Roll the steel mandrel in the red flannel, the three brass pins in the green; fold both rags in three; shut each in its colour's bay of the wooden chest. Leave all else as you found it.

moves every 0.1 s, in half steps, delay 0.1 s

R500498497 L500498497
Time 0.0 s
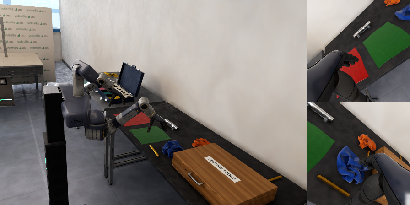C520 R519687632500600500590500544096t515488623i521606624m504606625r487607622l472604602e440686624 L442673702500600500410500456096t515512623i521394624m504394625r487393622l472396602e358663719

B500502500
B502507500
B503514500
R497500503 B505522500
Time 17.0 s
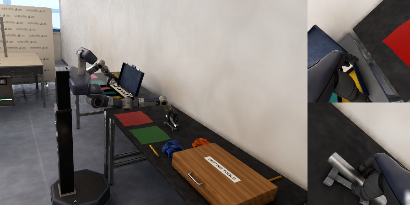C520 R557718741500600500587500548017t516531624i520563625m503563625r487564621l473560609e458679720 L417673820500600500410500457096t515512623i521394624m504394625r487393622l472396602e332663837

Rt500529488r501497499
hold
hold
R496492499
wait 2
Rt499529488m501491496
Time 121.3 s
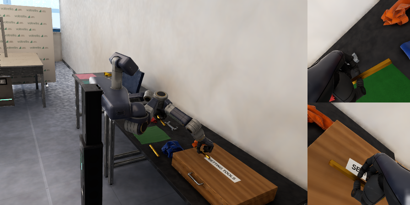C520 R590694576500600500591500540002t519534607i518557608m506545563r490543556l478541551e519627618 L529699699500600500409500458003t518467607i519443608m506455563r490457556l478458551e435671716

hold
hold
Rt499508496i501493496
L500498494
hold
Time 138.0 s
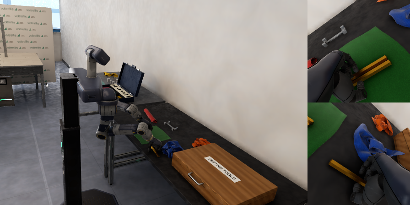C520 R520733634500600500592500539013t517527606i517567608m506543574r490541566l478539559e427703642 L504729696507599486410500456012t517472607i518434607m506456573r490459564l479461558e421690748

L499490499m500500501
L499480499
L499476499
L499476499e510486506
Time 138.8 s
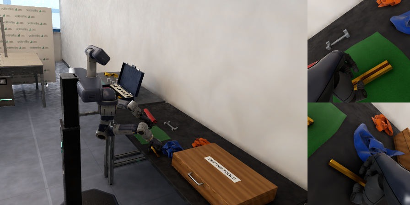C520 R520733634500600500592500539013t517527606i517567608m506543574r490541566l478539559e426703642 L503722696507599486410500456012t517472607i517434607m506456574r490460566l478461559e424687749

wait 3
R499500499
R499502499
R499504499
hold
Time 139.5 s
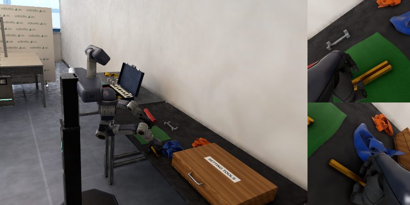C520 R520733634500600500592500539013t517527606i517567607m506543574r490541566l478539559e426703642 L503721696507599486410500456012t517472607i517434607m506456574r490460566l478461559e424687749

R499504499
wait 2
Rt500504501i500496501
hold
Ri500496501
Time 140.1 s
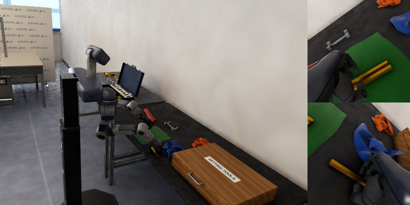C520 R520733634501600500592499539009t517530606i518564607m506543574r490541566l478539559e426703642 L503721696507599486410500456012t517472607i517434607m506456574r490460566l478461559e424687749

R497502497t500503500i500495500
hold
R499502499t500501500i500495500
Rt500496500i500496501
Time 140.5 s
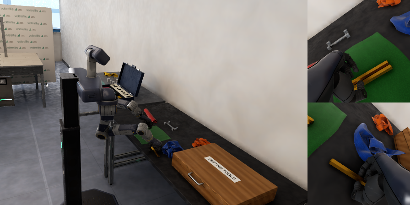C520 R520733634501600500592499539006t517530607i518559608m506543574r490541566l478539559e426703642 L503721696507599486410500456012t517472607i517434607m506456574r490460566l478461559e424687749

Rt500499500i500499500
Rt500502499i500498499m500500498r500500498l501500499
Rt501505498i501498498m500500497r500500497l501500497
Rm500500497
Rt501504499i501496499m500500497r500500497
Rm500500497r500500497l501501498
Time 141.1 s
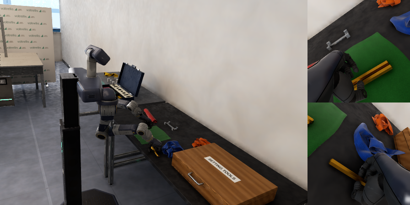C520 R520733634501600500592499538004t518533606i519559607m506544571r490540563l479540557e426703642 L503721696507599486410500456012t517472607i517434607m506456574r490460566l478461559e424687749

Rt500503499m500500497l501501498
Rm500500497r500500497l500501498
R500504500
Rm500500497r500501497l500500498
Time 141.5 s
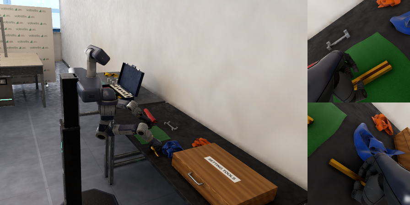C520 R520733634501600500592499538003t518533606i519558607m506544567r490540560l478541554e426703642 L503721696507599486410500456012t517472607i517434607m506456574r490460566l478461559e424687749

R497502500
Rm500500497r500501498l500501498
hold
Rm500501498r500501498l500501498
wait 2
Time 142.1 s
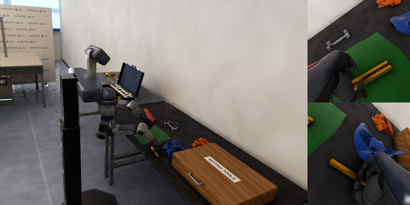C520 R520733634501600500592499538003t518533606i519558607m506545563r490542556l478542551e426703642 L503721696507599486410500456012t517472607i517434607m506456574r490460566l478461559e424687749

hold
R499496499t500504498i500495498r500501500 L493494507
R497488500 L487488515
R497484500t500506498i501493497 L484486518
R497482497t500505498 L484486518
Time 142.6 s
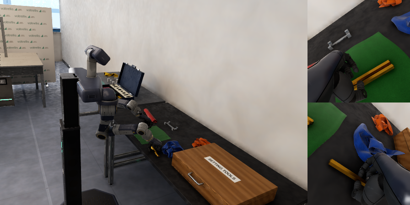C520 R520732634500600500592500539003t518534606i518558608m506545563r490543556l478542551e427703642 L502720698507599486410500456012t517472607i517434607m506456574r490460566l478461559e421687751

R497480497t500506498i501493497 L484484518
R497482497 L484484518
R499482499 L485486516
R499480499 L485486516e485490514
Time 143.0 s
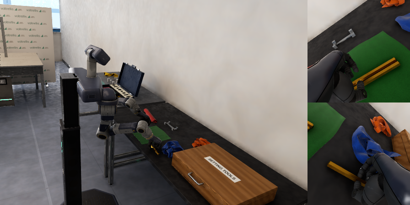C520 R520728634500600500592500539002t518533607i518557608m506545563r490543556l478542551e428703643 L499717702507599486410500456012t517472607i517434607m506456574r490460566l478461559e417687753

R497480497 L484486518e484488515
R496482499 L485486516
hold
R499496499 L496496502
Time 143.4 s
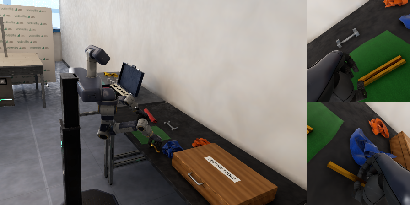C520 R519725634500600500592500539002t518533607i518557608m506545563r490543556l478542551e429703643 L496714706507599486410500456012t517472607i517434607m506456574r490460566l478461559e414685755

hold
hold
R494494510 L492494509501502501500
R489486525 L483488522
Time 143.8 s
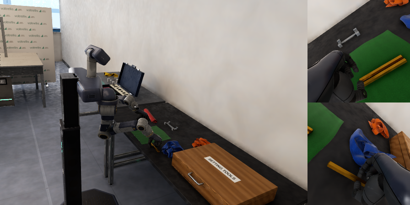C520 R519725634500600500592500538002t518533607i518557608m506545563r490543556l478542551e429703643 L496714706507599486410500456012t517472607i517434607m506456574r490460566l478461559e413685756

R483480541500498500500 L472482534503504500500
R479478554500496500500 L463480542504506501500
R477480559 L461480543506506502500e453480523
R479482559500498500500 L464480543506504502500e453478523
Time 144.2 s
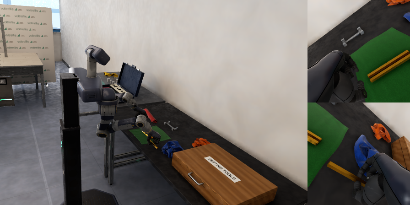C520 R516721644500600500592500540002t518533607i518557608m506545563r490543556l478542551e423700646 L489710715506599489409501459012t517472607i517434607m506456574r490460566l478461559e404682760

R482484559500496500500 L464482543504504504500
R484488558 L464486540504506504500
R482492556501498501500 L464490538506506502500
R484494558501496501500 L465494536504504501500
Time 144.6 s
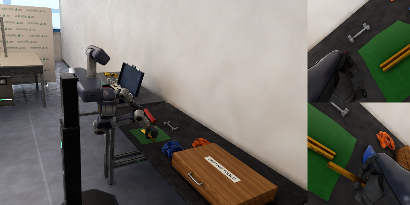C520 R512718658500600500591500542002t518533607i518557608m506545563r490543556l478542551e418696648 L481707725503600492407500462012t517472607i517434607m506456574r490460566l478461559e392679763

R485496559e482484514 L467496535503504503500
R485500559503496500500e482482514 L467498535504504501500e448484502
R488502559 L465500533504504501500
R488502559501498501500 L466498532504504501500
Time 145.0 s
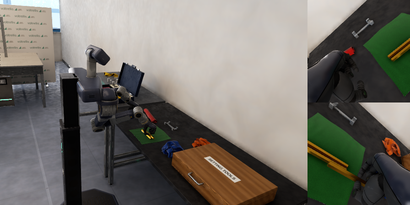C520 R509718671500600501590500544002t518533607i518557608m506545563r490543556l478542551e414693651 L474706733502600495406500465012t517472607i517434607m506456574r490460566l478461559e379676763

R491504559501498501500 L468498530504504501500
R492506560503496500500 L468500530503504503500
R494508561503496500500 L469498529503504503500
R495510560503498500500 L470498527504504501500
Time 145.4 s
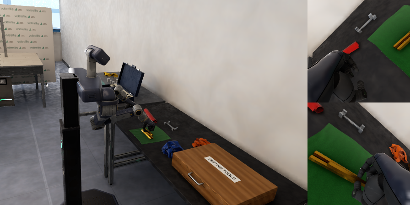C520 R507720685499600502589500546002t518533607i518557608m506545563r490543556l478542551e414691653 L467707741501600498405500468012t517472607i517434607m506456574r490460566l478461559e369674760

R496510547503498500500 L474498520504504501500
R496508531 L481498512
R498502514e500490508 L490498505
R499498501501500501500
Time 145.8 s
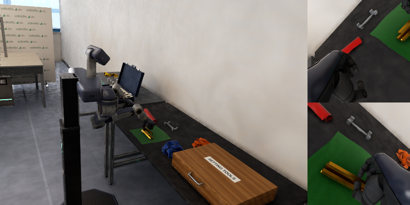C520 R506722695499600503588500547002t518533607i518557608m506545563r490543556l478542551e414689654 L462706745500600500405500470012t517472607i517434607m506456574r490460566l478461559e363673758

hold
R500498497
hold
R500500497
R498504496503498500500
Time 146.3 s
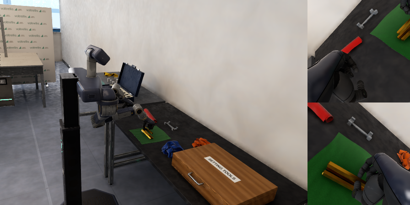C520 R506722695498600503588500547002t518533607i518557608m506545563r490543556l478542551e414689655 L462706745500600500405500470012t517472607i517434607m506456574r490460566l478461559e363673758

R498508496504496501500
R498510496503496503500
R498510496503496503500
R498512496504496501500
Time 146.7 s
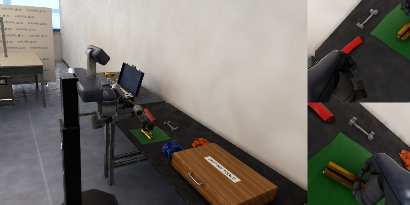C520 R506724695497600505587500550002t518533607i518557608m506545563r490543556l478542551e415690654 L462706745500600500405500470012t517472607i517434607m506456574r490460566l478461559e363673758

R500512497503496500500
R500510497501496501500
R500510497
R499512499
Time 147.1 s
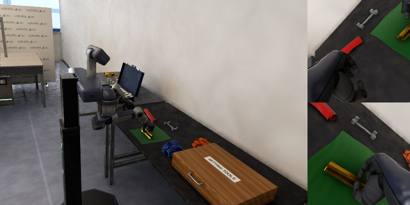C520 R506727695496600507585500552002t518533607i518557608m506545563r490543556l478542551e415692652 L462706745500600500405500470012t517472607i517434607m506456574r490460566l478461559e363673758

R497508497
R498504496
hold
R500502497
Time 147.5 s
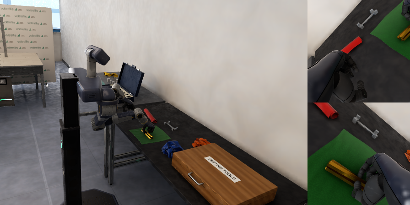C520 R506729695496600507585500552002t518534607i518557608m506545563r490543556l478542551e415692652 L462706745500600500405500470012t517472607i517434607m506456574r490460566l478461559e363673758

hold
hold
R500498497
hold
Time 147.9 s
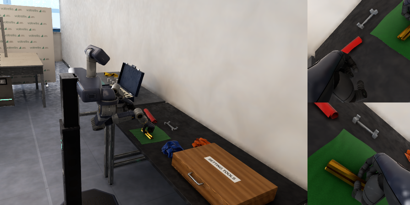C520 R506729695496600507585500552002t518534607i518557608m506545563r490543556l478542551e416692652 L462706745500600500405500470012t517472607i517434607m506456574r490460566l478461559e363673758

hold
hold
hold
hold
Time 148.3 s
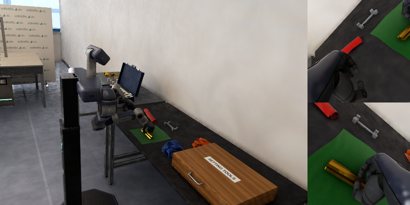C520 R506729695496600507585500552002t518534607i518557608m506545563r490543556l478542551e416692652 L462706745500600500405500470012t517472607i517434607m506456574r490460566l478461559e363673758

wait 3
Rt500503499i501497498
Rt500499500i500501500
Rt500498500i500502500
Rt500496501i499503500
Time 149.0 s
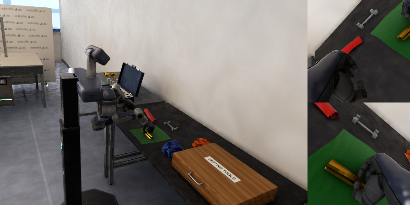C520 R506729695496600507585500552003t518533607i519558608m506545563r490543556l478542551e416692652 L462706745500600500405500470012t517472607i517434607m506456574r490460566l478461559e363673758

Rt500495501i499504500
Rt500495501i499507500m500499503r500499502l500499502
Rt500498499m500499507r500497504l500499503
Rm500499508r500498506l501498506
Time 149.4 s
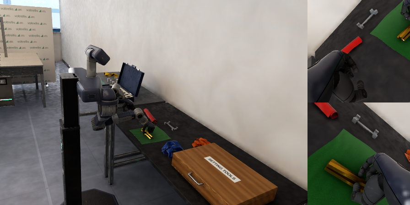C520 R506729695496600507585500552011t518528608i518563608m506544564r490542557l478541552e416692652 L462706745500600500405500470012t517472607i517434607m506456574r490460566l478461559e363673758

Rt500501499m500500506r500499504l500499504
Rm500500505r500500502l500500503
Rr500500502l500500502
hold
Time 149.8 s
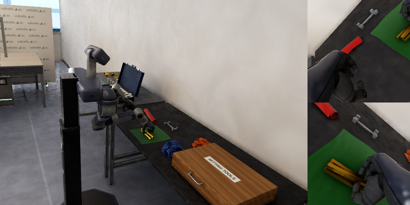C520 R506729695496600507585500552012t518528607i517566608m506543573r490540562l478540557e416692652 L462706745500600500405500470012t517472607i517434607m506456574r490460566l478461559e363673758

R499494499r500500502
R499488499r500500502l501500501
R498482496r500500502
R498478496r500500502l500500501
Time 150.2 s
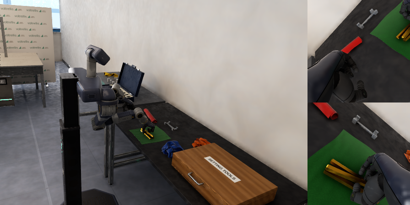C520 R506727695496600507585500552011t518528607i517566608m506543574r490540564l479540558e415692652 L462706745500600500405500470012t517472607i517434607m506456574r490460566l478461559e363673758

R500476497l500499501
R499476499
R499482499
R500492497
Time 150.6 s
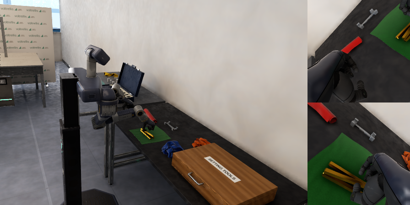C520 R506722695496600507585500552011t518528607i517566608m506543574r490540566l479539559e416690654 L462706745500600500405500470012t517472607i517434607m506456574r490460566l478461559e363673758

hold
hold
hold
R499504499497494497500
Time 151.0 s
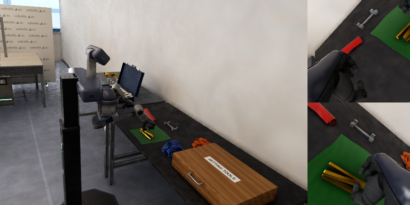C520 R506722695496600507585500552011t518528607i517566608m506543574r490540566l479539559e416690654 L462706745500600500405500470012t517472607i517434607m506456574r490460566l478461559e363673758

R499508499496488496500
R500512497494484495500
R500514497494484495500
R499514499496486496500
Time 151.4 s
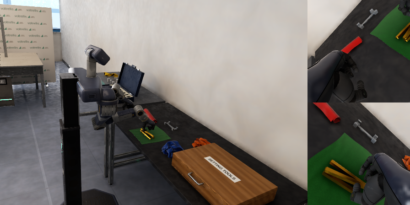C520 R506724695498600502580500560011t518528607i517566608m506543574r490540566l479539559e417693652 L462706745500600500405500470012t517472607i517434607m506456574r490460566l478461559e363673758

R499516499497490497500
R500520497
R500520497
R499510499
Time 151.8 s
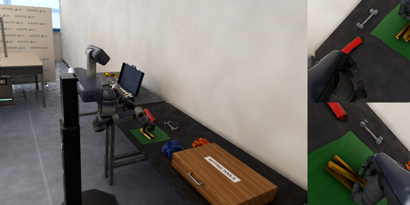C520 R506728695500600500576500564011t518528607i517566608m506543574r490540566l479539559e418695650 L462706745500600500405500470012t517472607i517434607m506456574r490460566l478461559e363673758

hold
hold
R498500496
Rt500504500i501495500e497496503
Rt500505500
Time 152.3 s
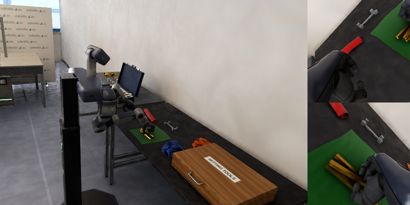C520 R506729695500600500577500564011t518528607i517566608m506543574r490540566l479539559e418695649 L462706745500600500405500470012t517472607i517434607m506456574r490460566l478461559e363673758

Ri501494500
Ri501494500
Ri500495500
Rt500498499i500499499
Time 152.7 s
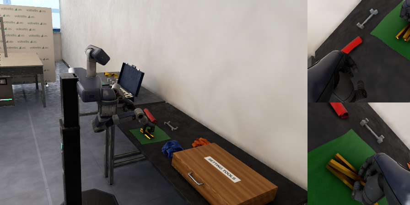C520 R506729695500600500577500564004t518532607i519559609m506543574r490540566l479539559e417695650 L462706745500600500405500470012t517472607i517434607m506456574r490460566l478461559e363673758

Rt500501498i500498497m500500499r500500499l500500499
Rt501503498i501496497m500500497r500500497l501500497
Rt500503499
Rm500500497r500500497
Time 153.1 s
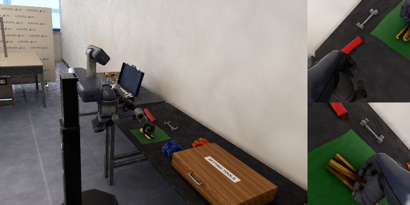C520 R506729695500600500577500564003t518533606i519558607m507543572r490540564l479539558e417695650 L462706745500600500405500470012t517472607i517434607m506456574r490460566l478461559e363673758

Rt500502499m500500497r500500497l501500497
Ri500496499m500500497
Rm500500497r500500497
Rm500500497r499501498l500501499
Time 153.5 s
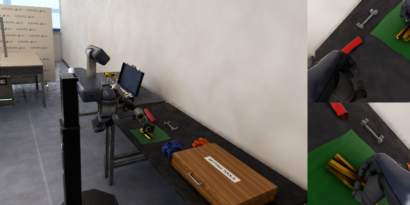C520 R506729695500600500577500564002t518534606i518558607m507543568r491540561l480539555e417695650 L462706745500600500405500470012t517472607i517434607m506456574r490460566l478461559e363673758

hold
hold
R500500500500504500500m500501499r500501499l500501499
R500500500500508500500
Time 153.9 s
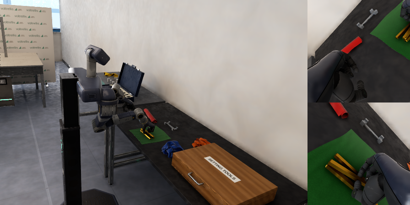C520 R506729695500600500577500564002t518534606i518558608m507543566r490541559l479540554e417694650 L462706745500600500405500470012t517472607i517434607m506456574r490460566l478461559e363673758

R500500500500510500500
R501500499500510500500
R501500499500510500500
R501500499500510500500
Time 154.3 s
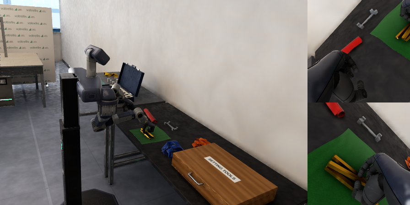C520 R507729695500600500581500558002t518534606i518558608m507544565r490541559l479541553e416693651 L462706745500600500405500470012t517472607i517434607m506456574r490460566l478461559e363673758

R501500499500512500500
R500500497501510499500
R500500497501506499500t500502499i501495497r500501499
Rt499504499i501493497m500500499r500501498l500501499
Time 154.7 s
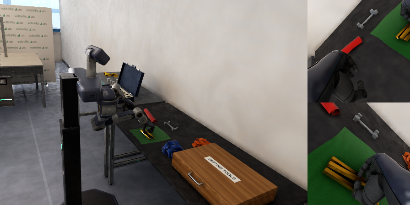C520 R507729695500600500585500552003t518534606i518558608m507544565r490541559l479541553e415693651 L462706745500600500405500470012t517472607i517434607m506456574r490460566l478461559e363673758

hold
Rt500504498m500501498r500501498l500501498
hold
hold
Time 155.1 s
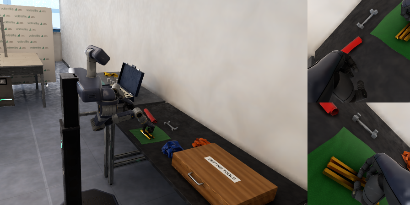C520 R507729695500600500586500552003t518533607i518557608m507545564r490543557l478542551e415693651 L462706745500600500405500470012t517472607i517434607m506456574r490460566l478461559e363673758

R500496497
hold
hold
R499496499
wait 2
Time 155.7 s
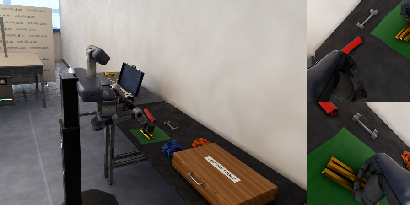C520 R507729695500600500586499552003t518533607i518557608m507545563r490543556l478542551e415693651 L462706745500600500405500470012t517472607i517434607m506456574r490460566l478461559e363673758

R498500496499502501500
R497500495499504501500
hold
hold
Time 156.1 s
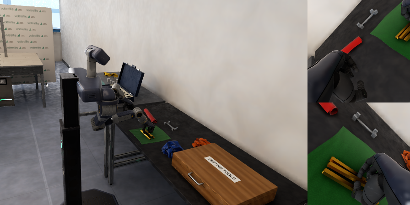C520 R507729695500600500586500550003t518533607i518557608m507545563r490543556l478542551e415692651 L462706745500600500405500470012t517472607i517434607m506456574r490460566l478461559e363673758

hold
Rt500502499i501497499
Rt499500500i500499500
Rt500498500i500502500
Rt500496501i499503499
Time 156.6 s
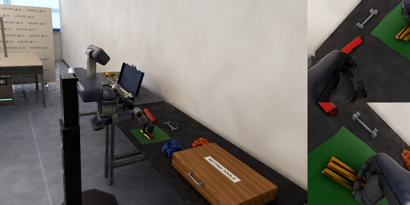C520 R507729695500600500587500550004t518533607i518557609m507545563r490543556l478542551e415692651 L462706745500600500405500470012t517472607i517434607m506456574r490460566l478461559e363673758

Rt500496500i499504499
Rt500497500i499507500m500499504r500499502l500499503
Rt500499499i499505500m500500506r500498506
Rm500500506r500499505l501498506
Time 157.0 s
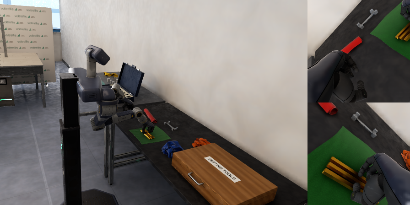C520 R507729695500600500587500550010t518528607i518563608m507545565r490542557l478541552e415692651 L462706745500600500405500470012t517472607i517434607m506456574r490460566l478461559e363673758

Rt500501499m500500506r500499503l500499504
Rm500499505r500500502l500500503
Rr500500502l500500502
Rr500500502
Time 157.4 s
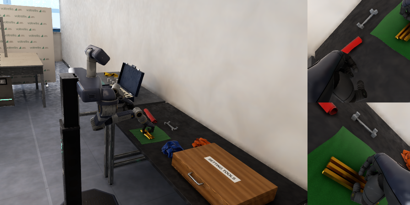C520 R507729695500600500587500550010t518529606i517565608m507544572r490541562l478540557e415692651 L462706745500600500405500470012t517472607i517434607m506456574r490460566l478461559e363673758

R500496497m500500501r500500502
R500488497r500500502l500500501
R499482499
R499480499r500500502
